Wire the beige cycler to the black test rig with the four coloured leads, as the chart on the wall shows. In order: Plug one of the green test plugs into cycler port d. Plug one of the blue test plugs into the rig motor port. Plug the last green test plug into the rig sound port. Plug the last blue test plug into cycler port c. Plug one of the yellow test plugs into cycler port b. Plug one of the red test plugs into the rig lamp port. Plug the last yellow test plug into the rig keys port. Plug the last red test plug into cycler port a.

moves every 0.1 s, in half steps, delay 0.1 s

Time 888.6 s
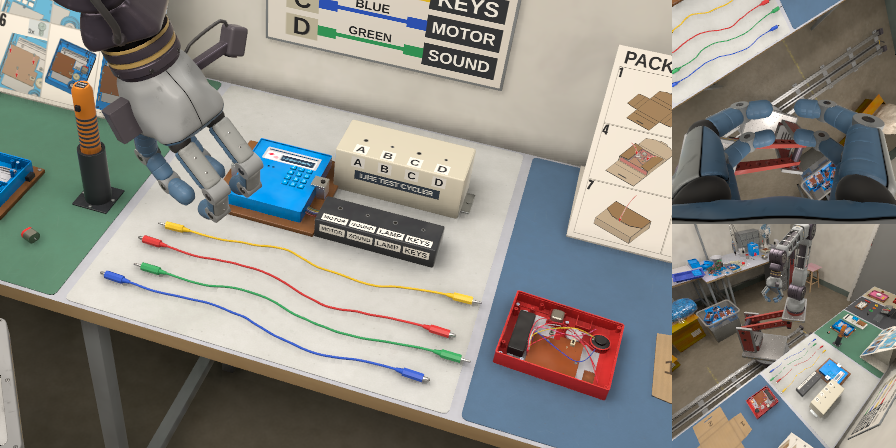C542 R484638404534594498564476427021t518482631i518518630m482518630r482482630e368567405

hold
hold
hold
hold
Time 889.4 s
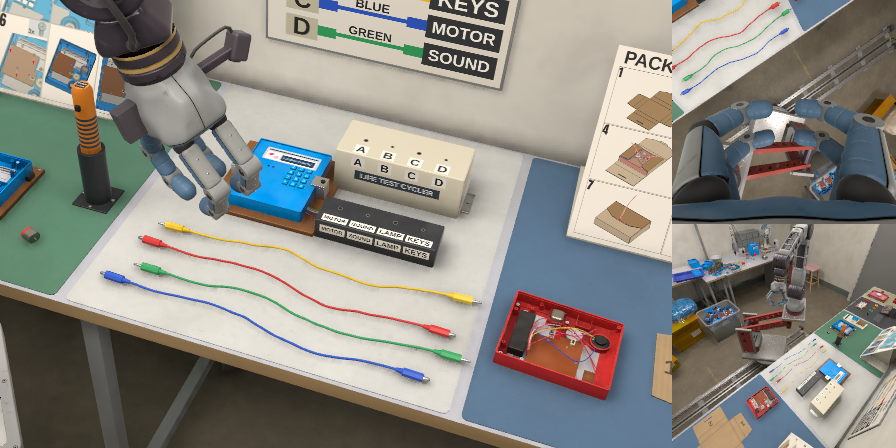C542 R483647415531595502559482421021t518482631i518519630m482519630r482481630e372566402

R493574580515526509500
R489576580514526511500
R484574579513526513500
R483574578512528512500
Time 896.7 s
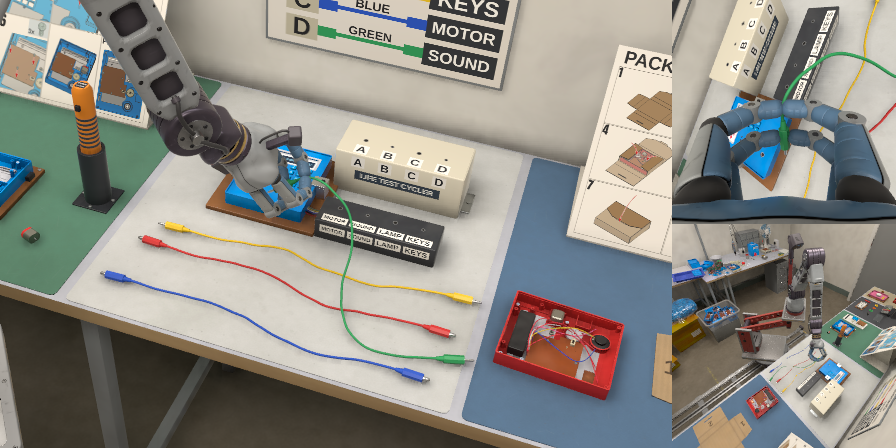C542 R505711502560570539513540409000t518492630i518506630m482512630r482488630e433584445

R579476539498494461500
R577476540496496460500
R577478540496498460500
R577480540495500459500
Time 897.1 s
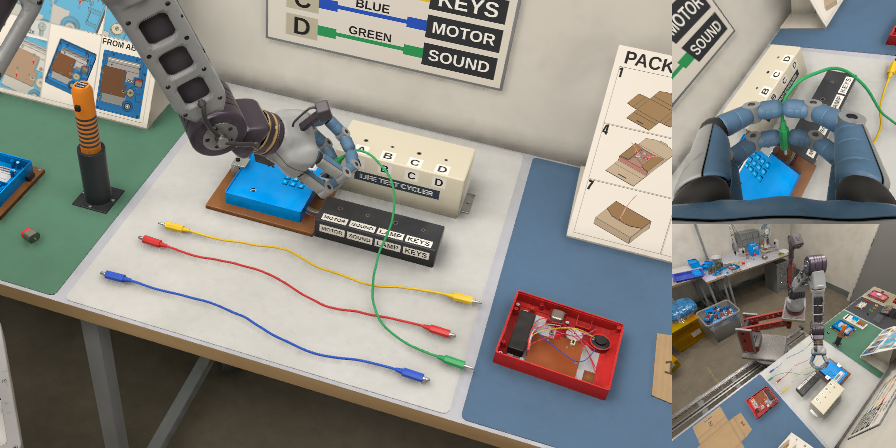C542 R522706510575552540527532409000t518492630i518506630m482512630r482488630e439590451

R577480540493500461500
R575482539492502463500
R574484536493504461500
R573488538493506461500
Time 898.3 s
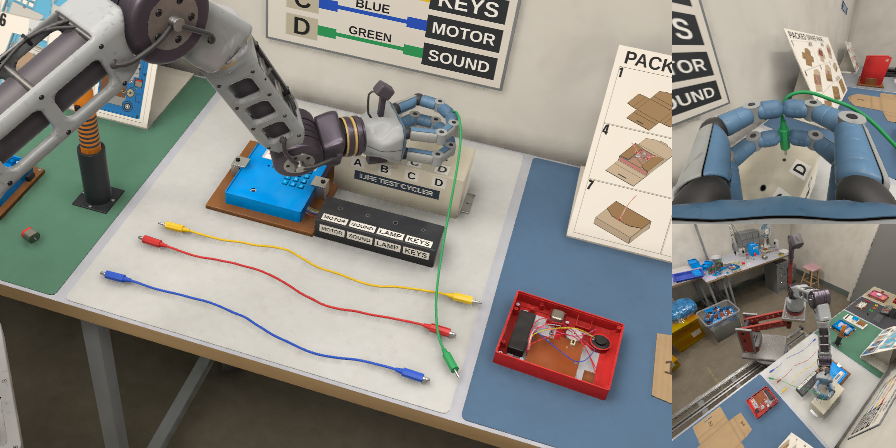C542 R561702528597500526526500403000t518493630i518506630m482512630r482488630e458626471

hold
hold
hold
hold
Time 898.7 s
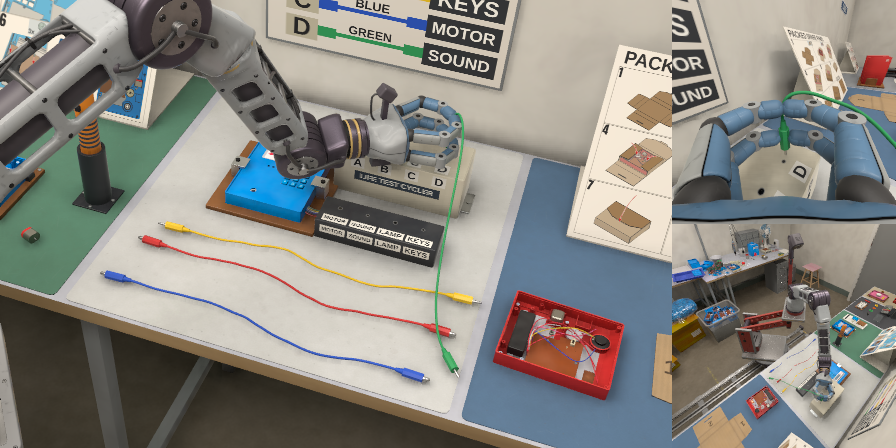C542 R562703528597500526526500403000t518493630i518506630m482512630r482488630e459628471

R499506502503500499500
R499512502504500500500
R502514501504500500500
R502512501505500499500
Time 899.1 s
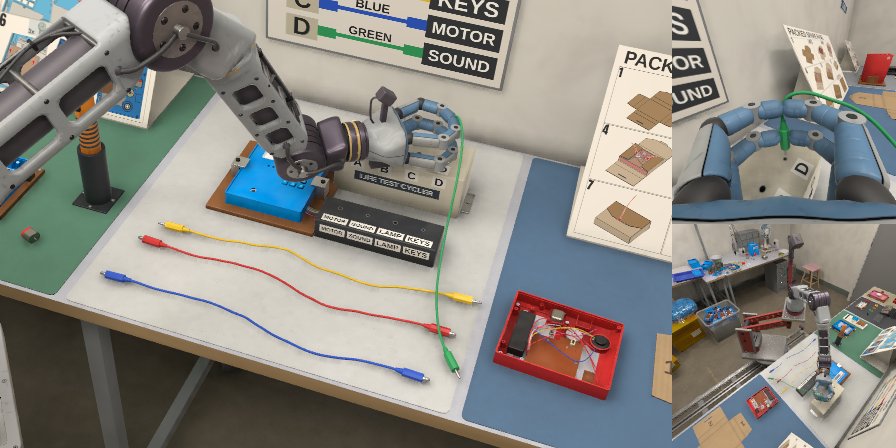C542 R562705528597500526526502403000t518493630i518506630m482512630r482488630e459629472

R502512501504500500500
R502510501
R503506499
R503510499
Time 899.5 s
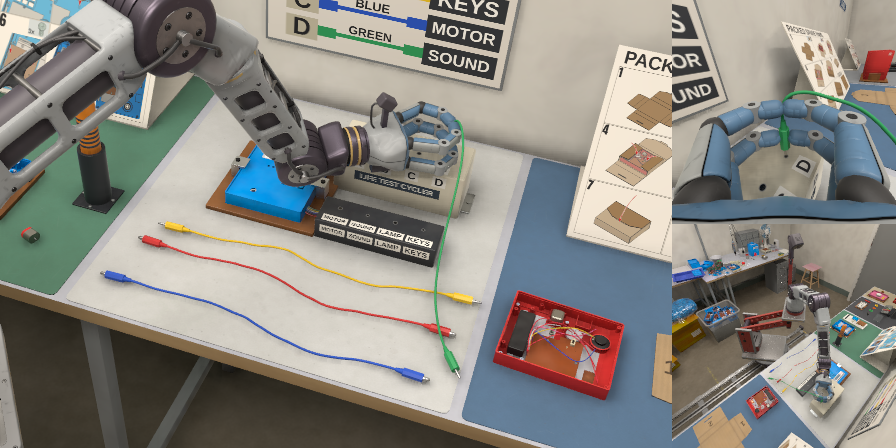C542 R562707528597499526526504404000t518493630i518506630m482512630r482488630e460632472

R500510500
R500510500
hold
R500504500
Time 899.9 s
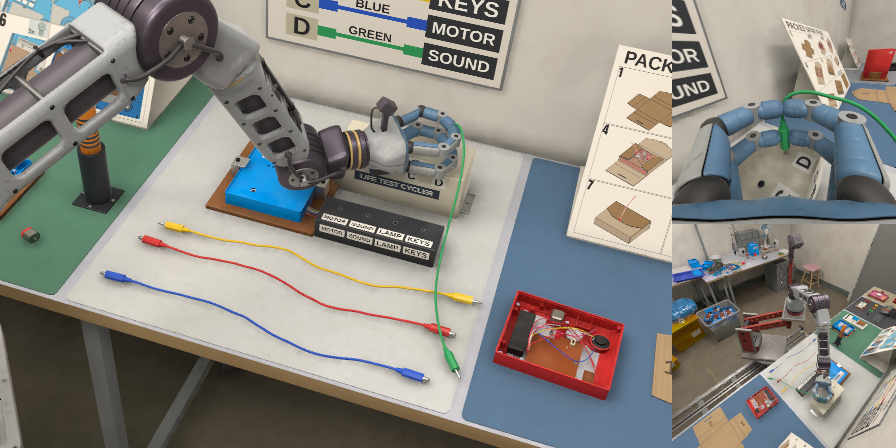C542 R562708528597499526526504404000t518493630i518506630m482512630r482488630e460633472

hold
hold
hold
R498514499498500499500
R498522499496500500500
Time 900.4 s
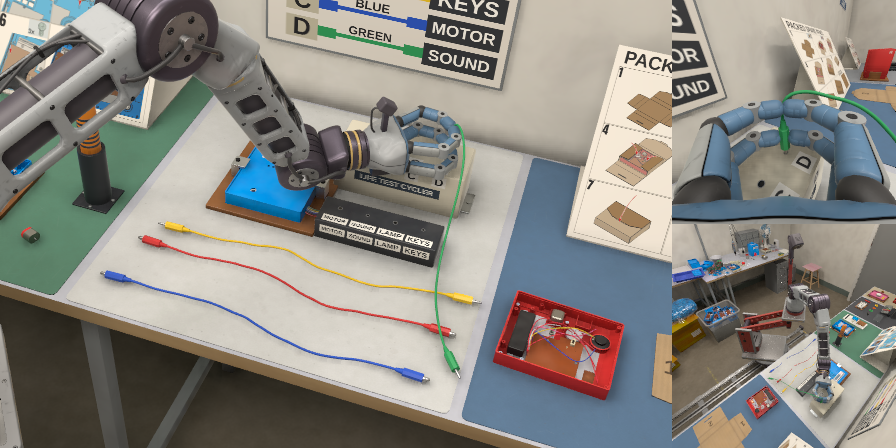C542 R562708528597499526526504404000t518493630i518506630m482512630r482488630e461634473

R499524502493500500500
R500522500
R498520499496500500500
hold
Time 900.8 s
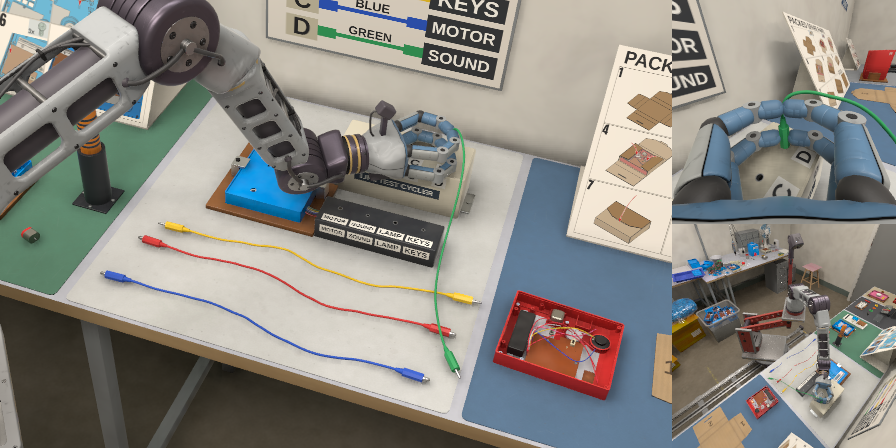C542 R562711528597500526526501403000t518493630i518506630m482511630r482488630e461635473

R500512500
hold
hold
hold
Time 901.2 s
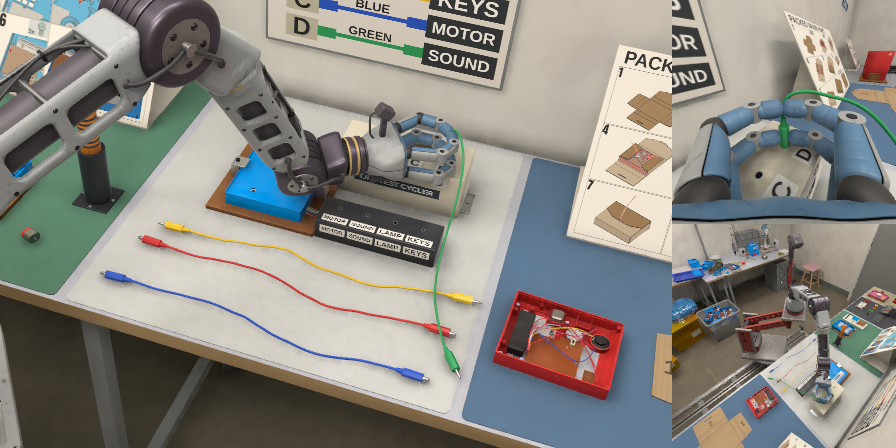C542 R562711528597499526526500403000t519493630i518506630m482511629r482488630e461635473

R500506500
R500504500
R500504500t500502499i500496497m500495498r500505498
Rt500496500i500503499m500500499r500500499
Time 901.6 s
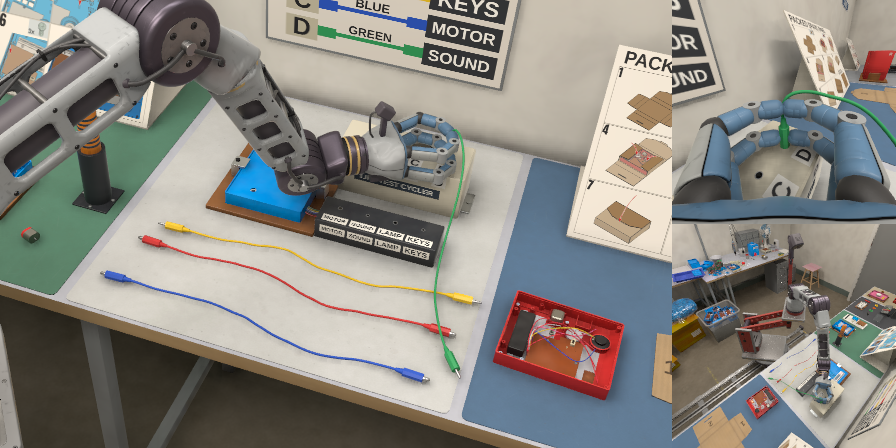C542 R562711528597500526526500403000t518493630i518506630m482511630r482488630e461635473

Rt500493501i500509500m500503501r500497501
Rt500493501i500509500m500503501r500497501
Ri500508501m500503501r500497501
Ri500503500
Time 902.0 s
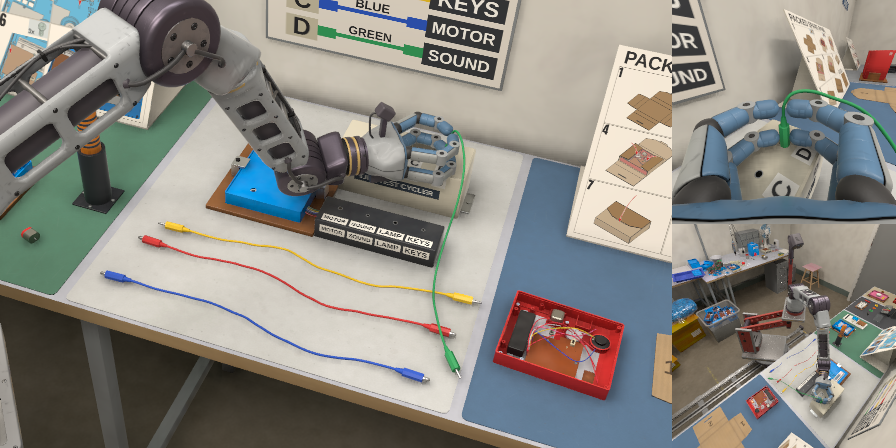C542 R562712528597500526526500403012t519486631i518513630m482514630r482486630e461635473

Ri500501500m500501500r500499500
R498500499
R489498495
R476494493497500501500t500499500i500501500m500501500r500499500
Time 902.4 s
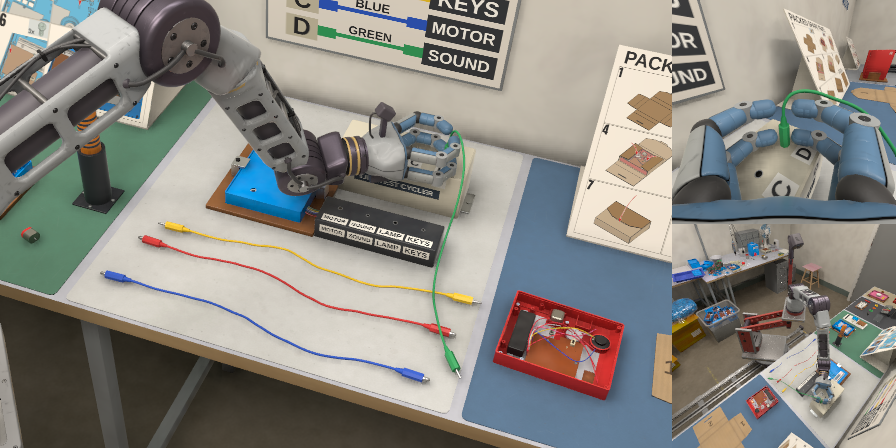C542 R562712528597500526526500403015t519485631i518515630m482515630r482485631e461635473

R462484489488496504500t500497500i500503500m500503500r500497500
R454476483478492510500
R458476477469490512500
R468482471465490511500
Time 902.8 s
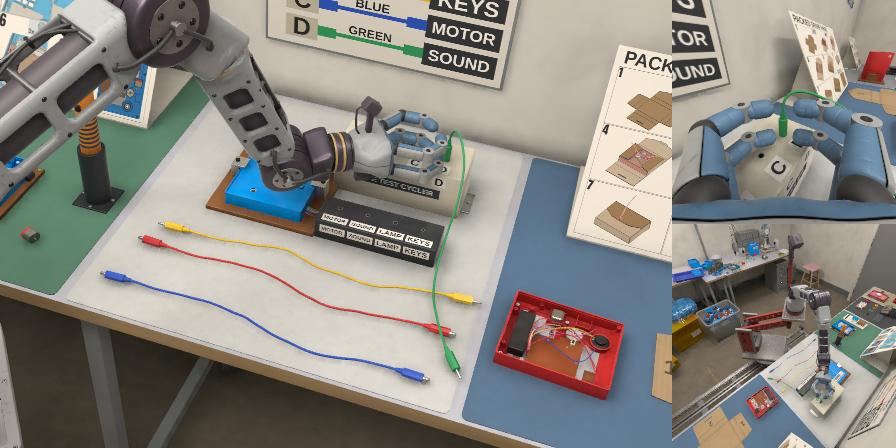C542 R555709526596505529529493404019t519482631i518517630m482517630r482482631e458626472

R479488466465490511500
R484490462465490511500
R487494459465488511500
R488494458465488511500
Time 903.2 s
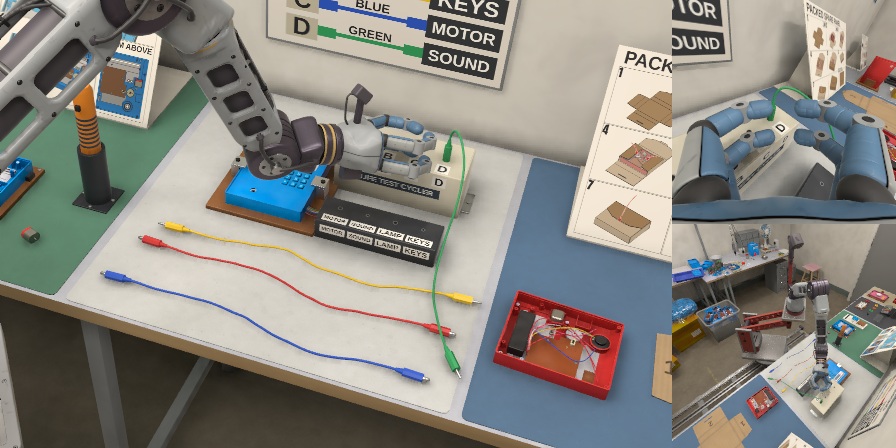C542 R549707519592521532537473411021t519482631i518518630m482518631r482482631e454613465

R490494454465488511500
R490496454463486510500
R491496453463486510500
R492496455466484510500
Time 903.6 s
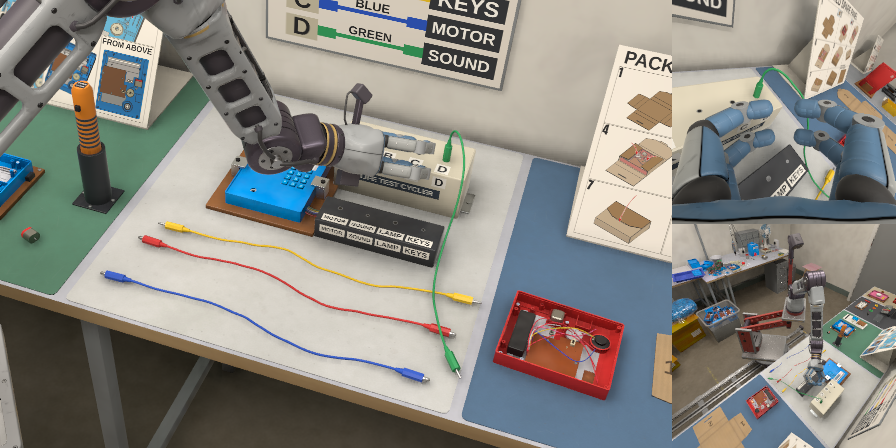C542 R547706509587538533549452427021t519482631i518518630m482518631r482482631e452602454

R493496454467484508500
R494498452467482508500
R495498450466482510500
R495498450468482511500
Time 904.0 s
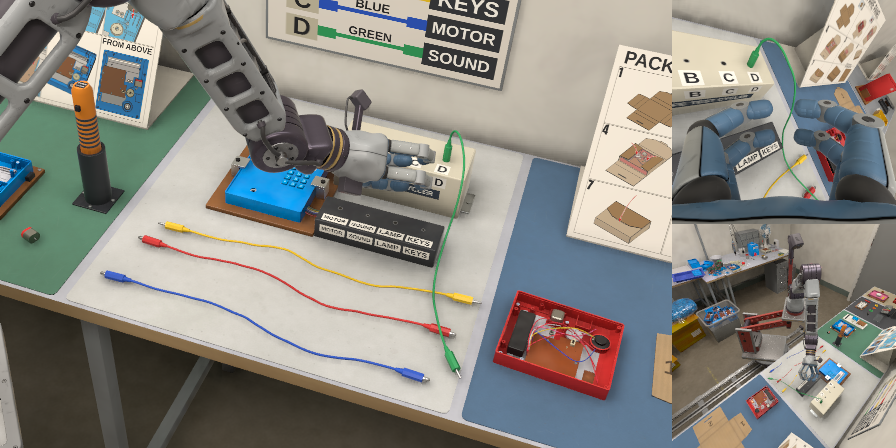C542 R545706500581549532558441444021t519482631i518518630m482518631r482482631e451597448

R494500452469480509500
R494500452469478509500
R497500451469478509500
R497502451469478509500
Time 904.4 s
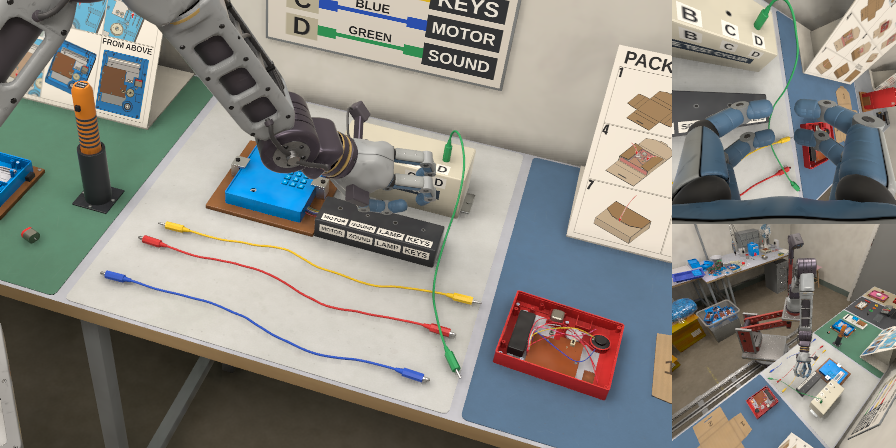C542 R544706490573561531569434468021t519482631i518518630m482518631r482482631e449592441

R496504453471478508500
R494504452471476508500
R494506452470476510500
R497508451472476511500
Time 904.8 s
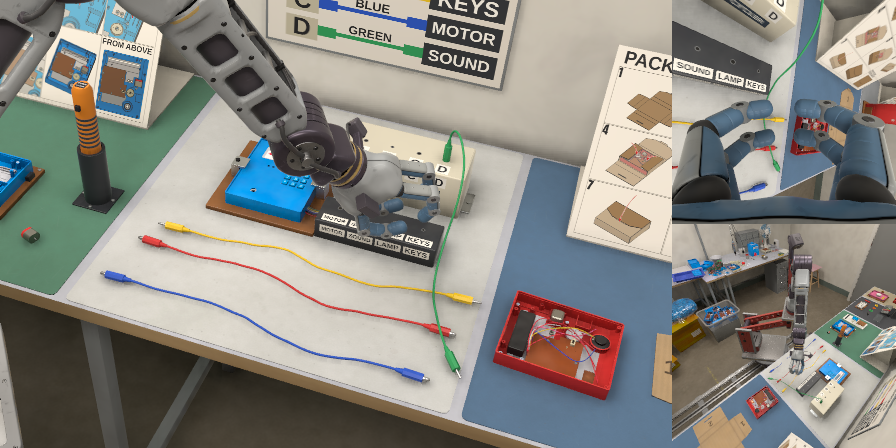C542 R542707480564572528575435495021t519482631i518518630m482518631r482482631e449589435

R498510454474474512500
R496512453474474512500
R496516453475472510500
R498518454477472511500
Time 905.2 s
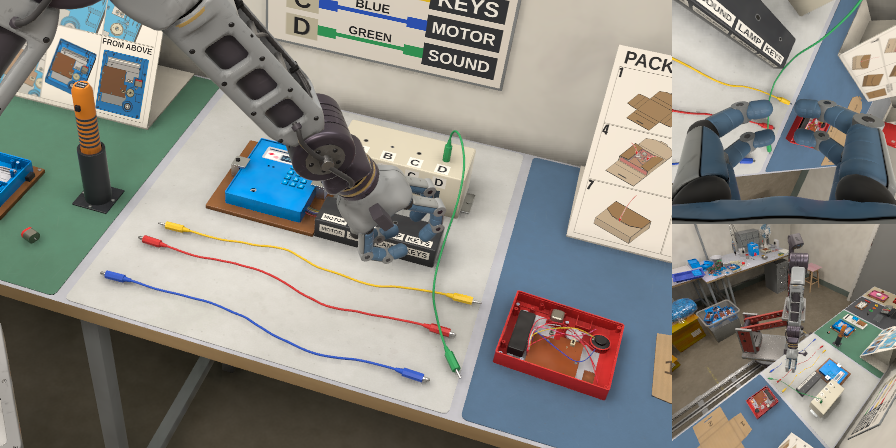C542 R541709470553581523579442522021t519482631i518518630m482518631r482482631e449588430

R497520456477472514500
R496520457477472514500
R497522458478470513500
R498524461480470514500
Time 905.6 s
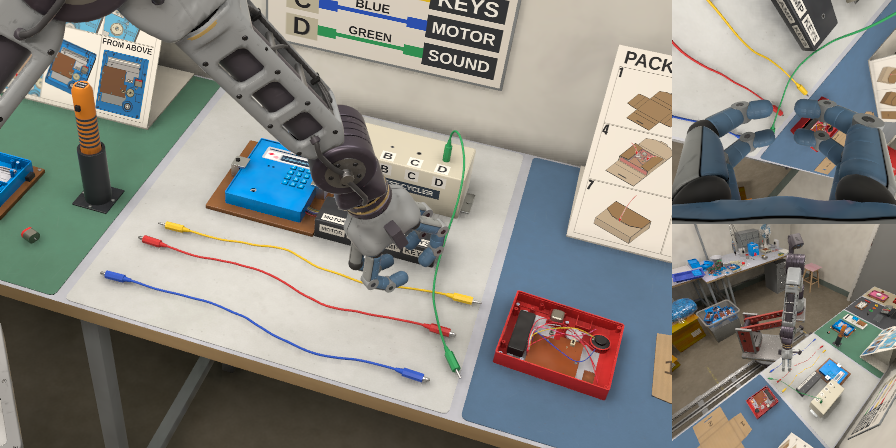C542 R540713460541589518576455546021t519482631i518518630m482518631r482482631e452589427

R497524463481470516500
R497526463481470516500
R499526464483470516500
R499528464485470517500
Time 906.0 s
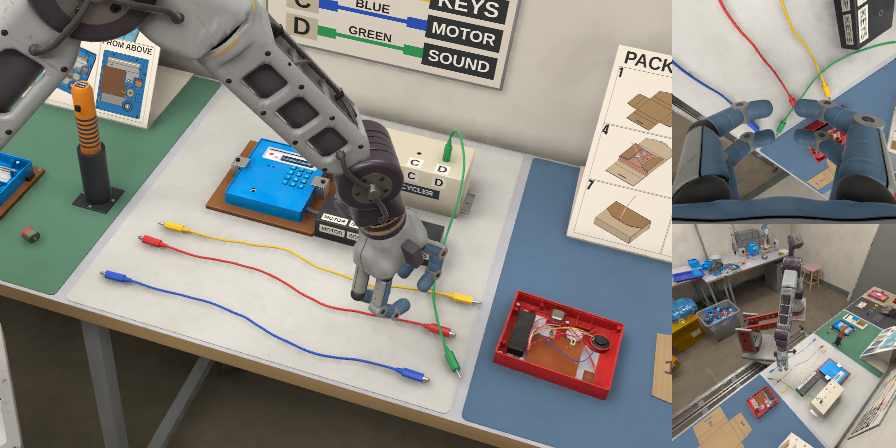C542 R539718452528595513567471568021t519482631i518518630m482518631r482482631e457592424

R498528466484470518500
R498528466484468518500
R499530467487468518500
R499528467489470519500
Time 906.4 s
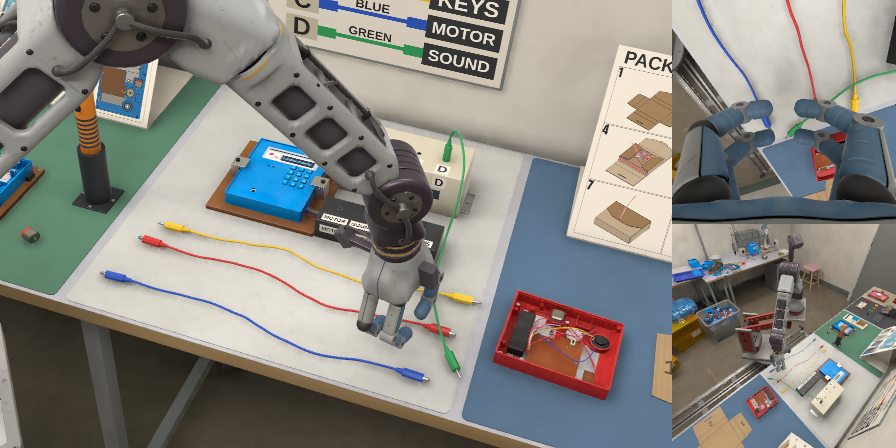C542 R538724444513599506553487584021t519482631i518518630m482518631r482482631e463597423

R497526470491476515500
R498522473493484512500
R499516483496492507500
R500508493498496503500
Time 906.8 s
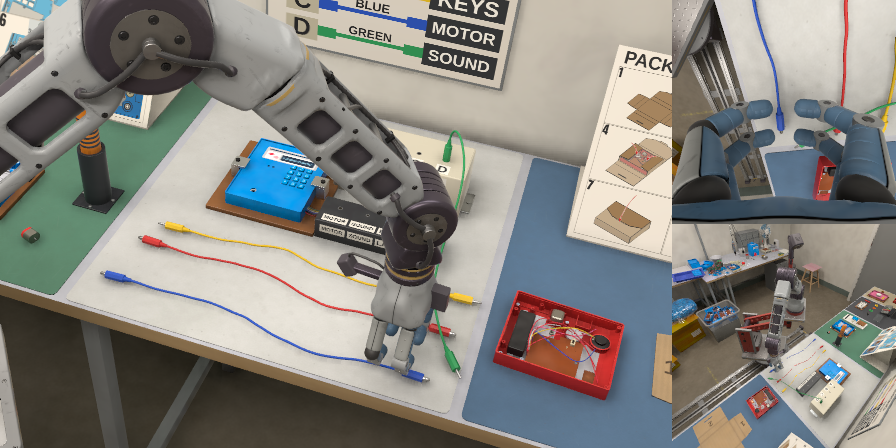C542 R537730438501600501538498592021t519482631i518518630m482518631r482482631e468603422

hold
hold
R500500500
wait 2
R503520499500498500500
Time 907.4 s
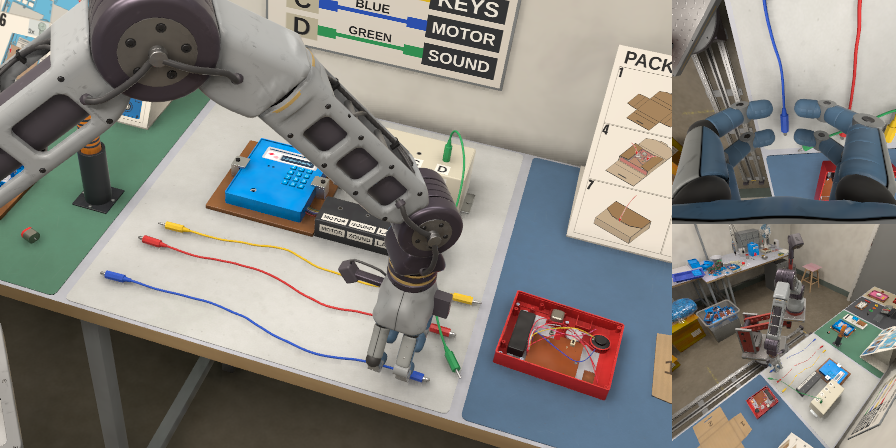C542 R537731437500600500537500593021t519482631i518518630m482518631r482482631e469604422

R507540500500496500500
R505546499
R503534499
R500522500
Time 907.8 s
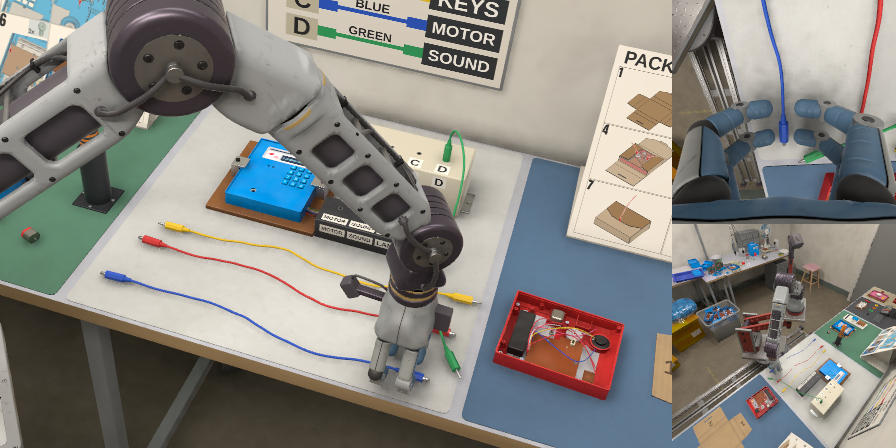C542 R538738436500600500535500594021t519482631i518518630m482518631r482482631e472608422

R500514500
hold
hold
Rt500503500i500499500m500499500r500501500
Rt500506500i500495500m500495500r500505500
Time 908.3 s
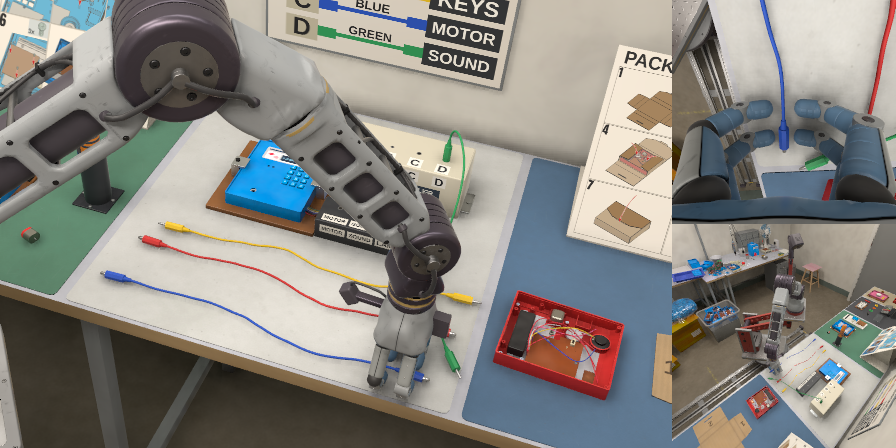C542 R538740436500600500535500594020t519482630i518518630m482518630r482482630e473610422

hold
Ri500495500
Rt500502500i500495500m500496500r500504500
Rt500502501m500496501r500504501
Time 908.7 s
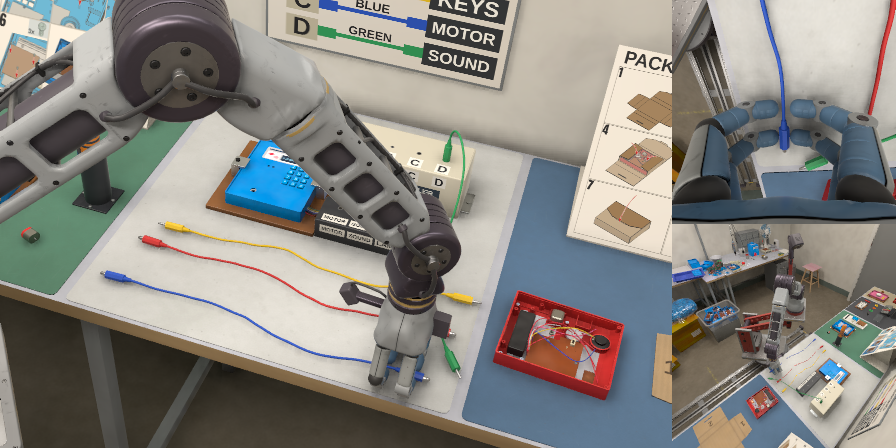C542 R538740436500600500535500594010t519488630i518513630m482514630r482486630e473610422

Rt500503501i500496501m500496501r500504501
Rt500503500i500496500m500501500r500499500
Rt500504500i500495500
Rt500504500i500495500
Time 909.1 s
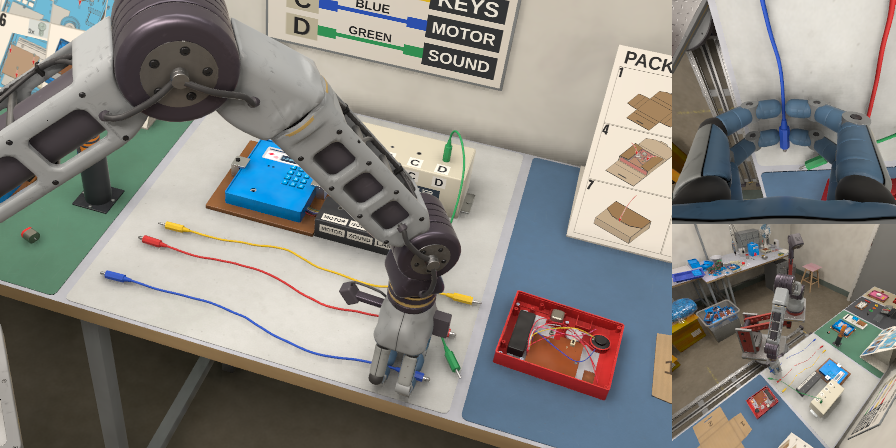C542 R538740436500600500535500594002t519491631i518509631m482513631r482487630e473610422

Ri500495500
Rt500504500i500495500
Ri500494499
Rt500501498i500496498m500497499r500503499
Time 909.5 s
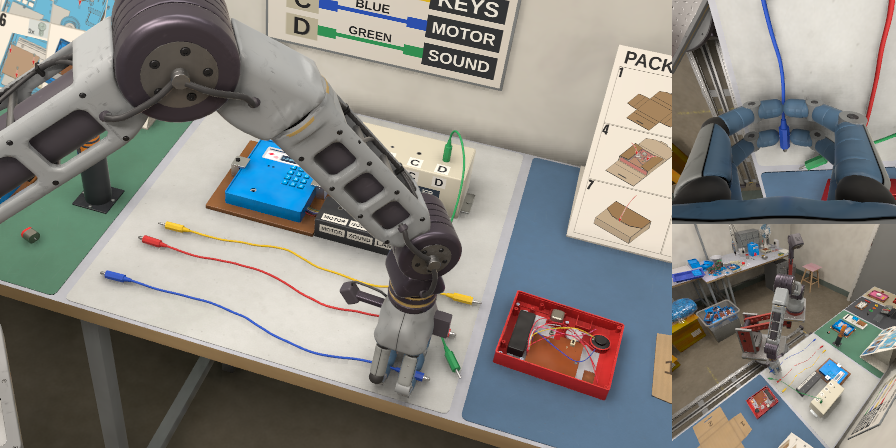C542 R538740436500600500535500594000t519492631i518507632m482514630r482486630e473610422

Rt500503497i500493496m500494498r500506498
Rt500506496i500490494m500491496r500509496
hold
hold
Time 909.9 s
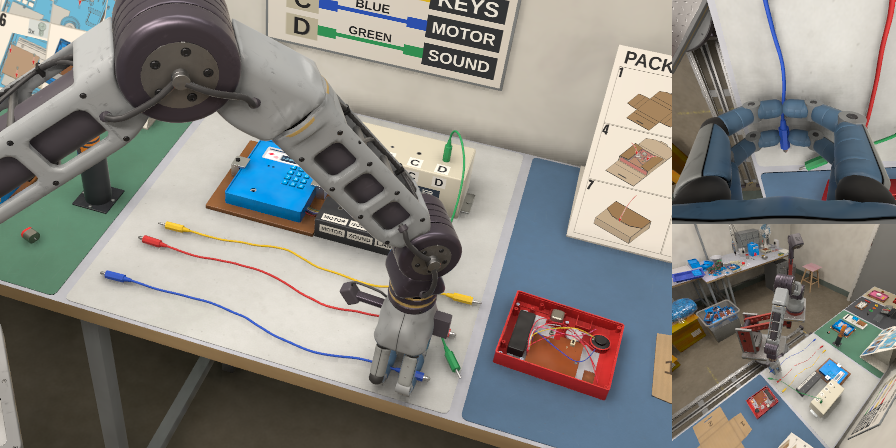C542 R538740436500600500535500594000t519492630i518506631m482512630r482488630e473610422

hold
R499496506502502501500
R496486514503504502500
R494472522508510502500
R492462525515516507500
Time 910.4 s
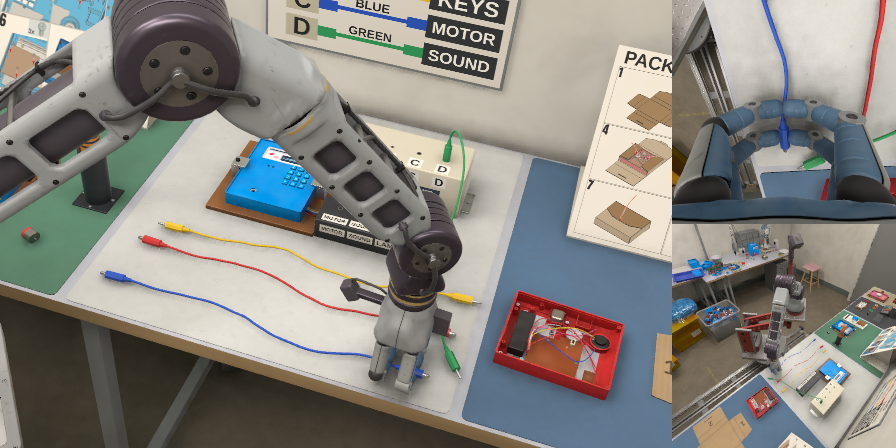C542 R538738438499600502537499593000t519493631i518506631m482512630r482488630e472608422

R491456530519520511500
R493454535522524514500
R490456539526524516500
R489458540527524517500
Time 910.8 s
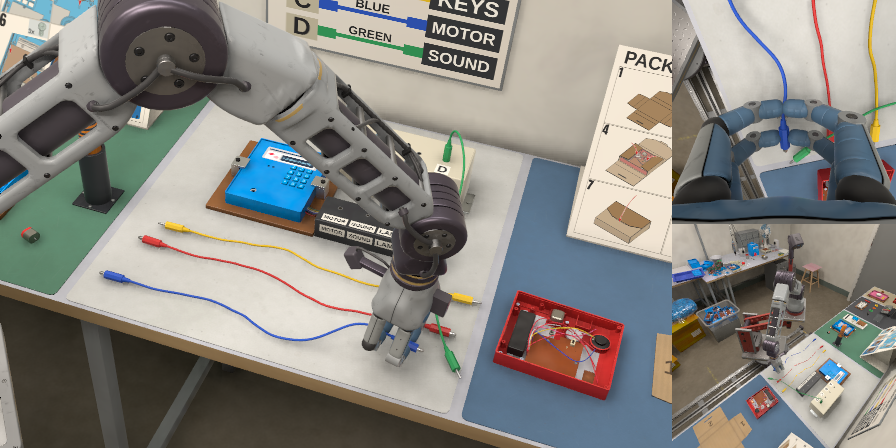C542 R536730444494599514549491587000t519493631i518506631m482512630r482488630e470606421

R490464543526522518500
R488468547526520518500
R487474548528518519500
R487476548530516520500
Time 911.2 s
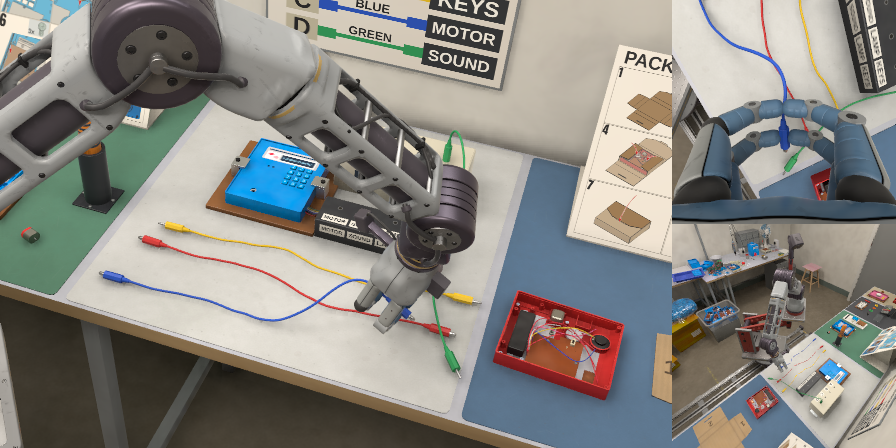C542 R533722454486593534564483575000t519493631i518506631m482512630r482488630e470604419

R489480549530516520500
R488484551530514520500
R486486550530514520500
R487486548529514522500
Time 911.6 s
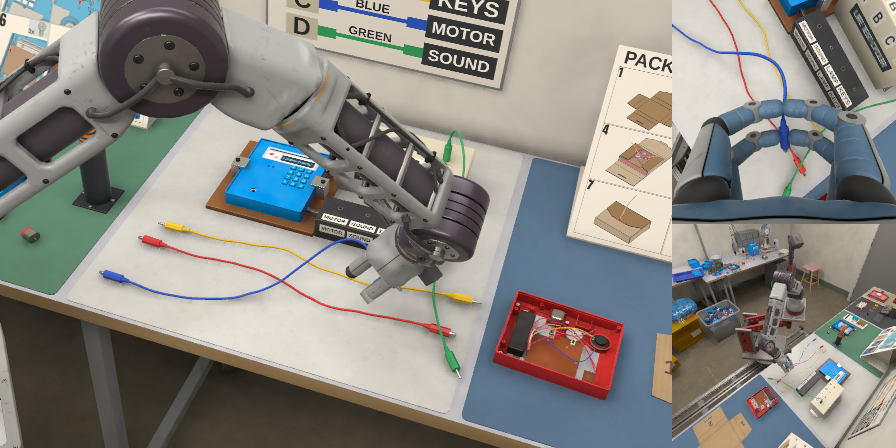C542 R530718465478581554575479563000t519493631i518506631m482512630r482488630e472607419

R487488548529512522500
R489490549529512522500
R486490550529512522500
R486490550530512523500
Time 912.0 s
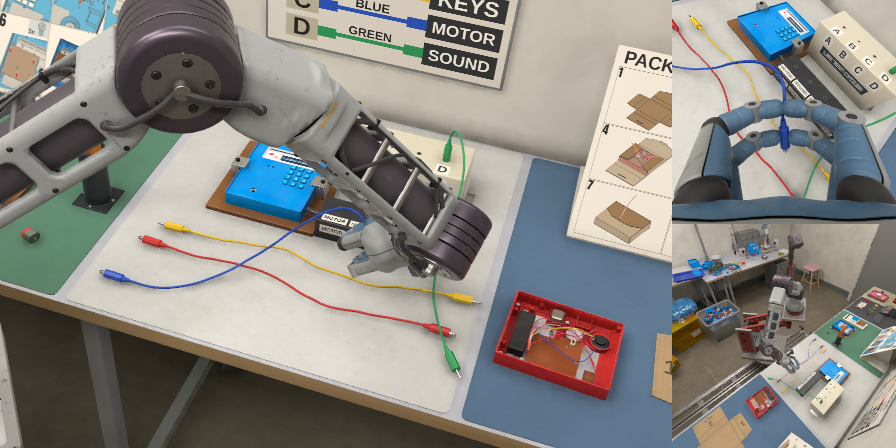C542 R527715476472565571583480551000t519493631i518506631m482512630r482488630e475611419

R486492550530510523500
R488494551529510522500
R487494553530510520500
R485496552531510522500
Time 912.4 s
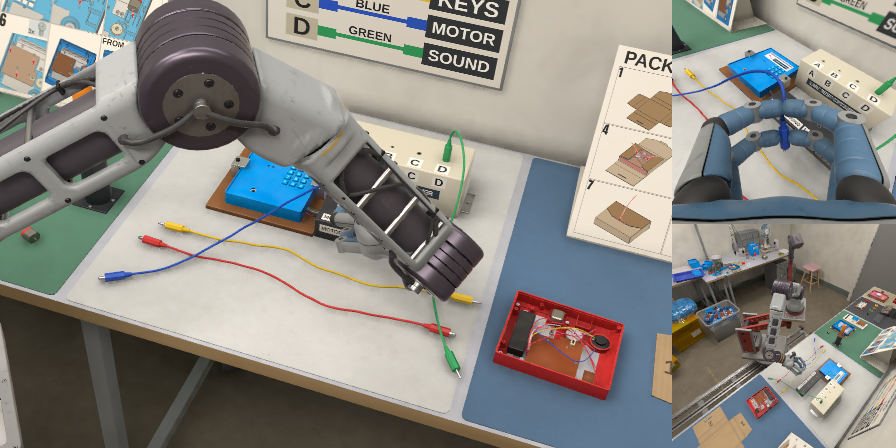C542 R524712487469544584590484541000t519493631i518506631m482512630r482488630e478617421

R485498552530510523500
R484500553528510524500
R483508555528510524500
R485516552529510522500
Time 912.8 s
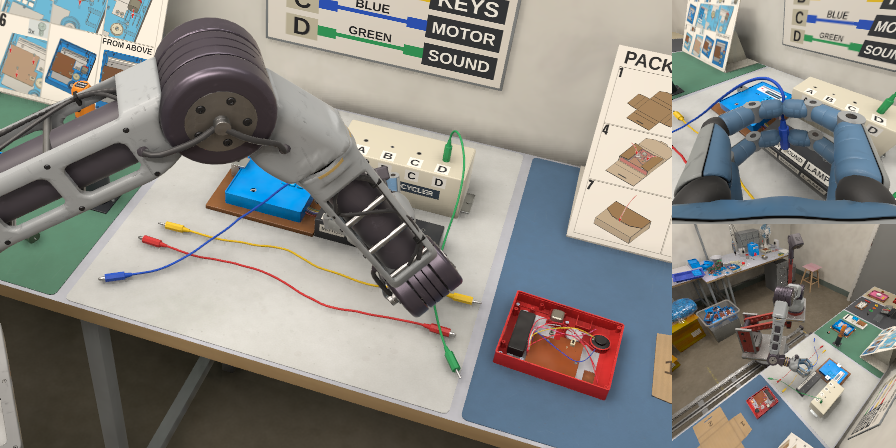C542 R521711500471517594595493531000t519493631i518506631m482512630r482488630e482627428

R487520544522508518500
R491522534514506511500
R493518524509502505500
R494516517
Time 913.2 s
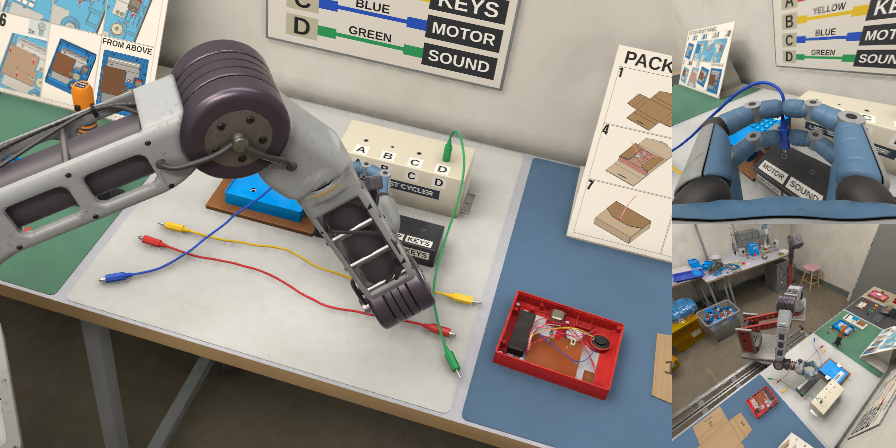C542 R519714508474502597597499526000t519493631i518506631m482512630r482488630e484634432

hold
hold
R500502500
hold
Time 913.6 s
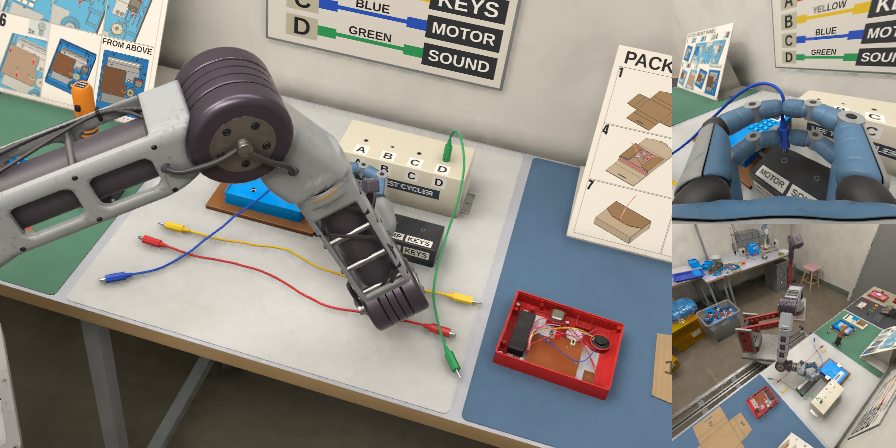C542 R518716511474500597597500526000t519493631i518506631m482512630r482488630e484637434

R500500500
hold
hold
hold
